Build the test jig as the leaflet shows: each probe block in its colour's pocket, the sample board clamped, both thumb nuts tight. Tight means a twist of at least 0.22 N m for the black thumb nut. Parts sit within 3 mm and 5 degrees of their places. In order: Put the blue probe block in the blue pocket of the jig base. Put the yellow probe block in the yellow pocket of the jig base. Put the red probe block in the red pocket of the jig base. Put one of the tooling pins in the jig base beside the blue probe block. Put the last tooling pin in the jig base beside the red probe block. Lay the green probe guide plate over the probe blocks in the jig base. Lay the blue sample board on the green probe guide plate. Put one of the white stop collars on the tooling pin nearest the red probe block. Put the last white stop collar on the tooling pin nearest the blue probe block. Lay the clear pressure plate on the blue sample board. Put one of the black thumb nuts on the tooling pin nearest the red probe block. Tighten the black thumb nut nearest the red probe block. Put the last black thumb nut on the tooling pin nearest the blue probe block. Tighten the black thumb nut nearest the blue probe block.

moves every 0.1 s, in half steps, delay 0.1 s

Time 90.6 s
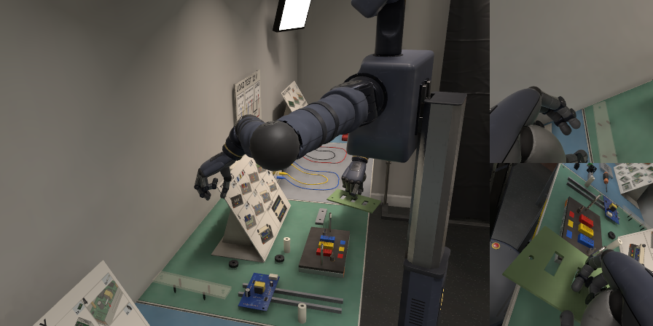C521 R597679610500600500449500414015t518525607i518566608m506545563r490543556l478541551e652582675 L473627521500600500600500494027t515474624i523432625m506432625r490460566l479461560e511565440

R490486488500462500500
R488486488500460500500
R488486488498460500500t500515493
R488488488498462500500e451510509
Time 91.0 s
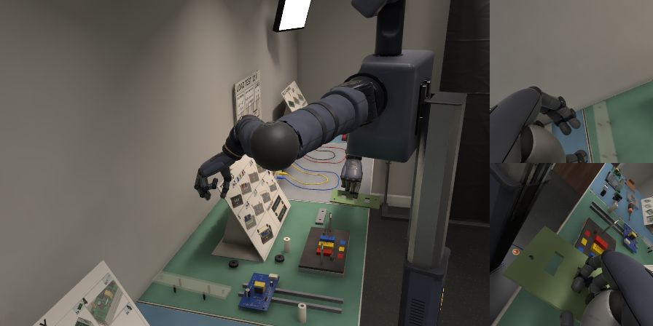C521 R595676607500600501476500403015t518525607i518566608m506545563r490543556l478541551e645583677 L473627521500600500600500494027t515474624i523432625m506432625r490460566l479461560e511565440

R486490487500462500500
R486490487500462500500
R487490485500462498500
R487492485500462498500
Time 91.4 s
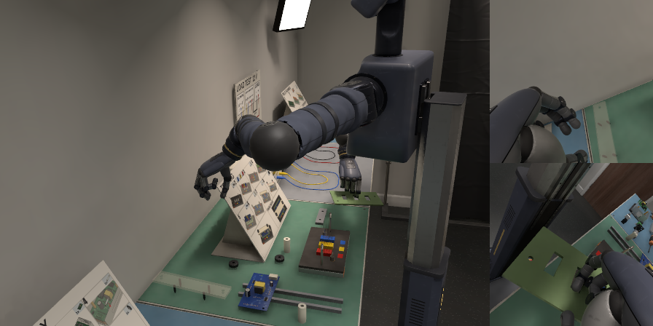C521 R592673604500600500508500400015t517525607i518566608m506545563r490543556l478541551e632587679 L473627521500600500600500494027t515474624i523432625m506432625r490460566l479461560e511565440

R487492485500462500500
R487492485500462500500
R487494485500462500500
R485494485500462500500
